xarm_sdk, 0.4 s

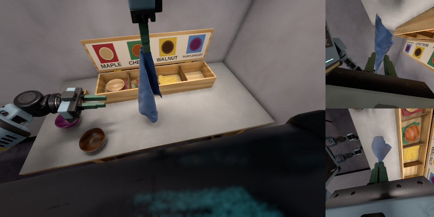R 466 -31 395, -1 -1 -100, 100 0 -1, 2. L 452 163 217, -1 -99 -16, 100 -1 -1, 24. Base. Head -12 55. Camera 147 -14 550, 56 -11 -82, -20 -98 0
right.set_servo_cartesian([466.4, -31.3, 395.5, -179.6, 0.3, 89.8])
right.set_gripper_position(15)
left.set_servo_cartesian([451.8, 163.4, 217.1, -177.2, 80.6, 92.1])
left.set_gripper_position(185)
base.move(0.0, 0.0, 0.0)
head.move(-11.5, 55.4)

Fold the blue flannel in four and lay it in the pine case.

right.set_servo_cartesian([467.3, -34.5, 395.5, -179.6, 0.3, 87.0])
right.set_gripper_position(0)
left.set_servo_cartesian([451.4, 158.9, 216.1, -177.2, 80.6, 92.1])
base.move(0.1, 0.0, 0.0)
